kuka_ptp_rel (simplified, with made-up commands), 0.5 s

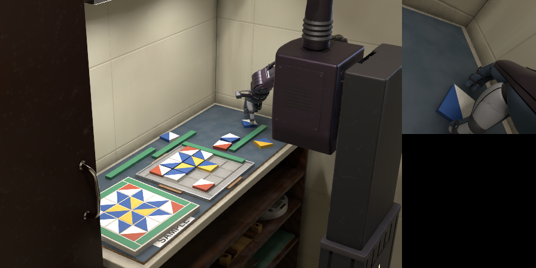R joints 68 65 -110 65 46 -34 88, 490 -533 35, 1 -1 -100, 65 -76 2, 55, tips 13 5 105, 20 73 106, 5 73 105, -8 34 56, -18 33 50. Torso joints 752. Base. Camera -461 1261 933, 49 -76 -43, -84 -55 1

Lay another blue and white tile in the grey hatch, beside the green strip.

PTP_REL {A1 -2.19, A2 -1.87, A3 0.26, A4 -3.01, A5 -0.19, A6 1.83, A7 0.86}
GRIP(49.4)
SET_thumb({thumb_x 0.1, thumb_y 4.7, thumb_z 0.0})
SET_index({index_x 0.1, index_y -4.9, index_z 0.0})
SET_middle({middle_x 0.0, middle_y -4.7, middle_z -0.1})
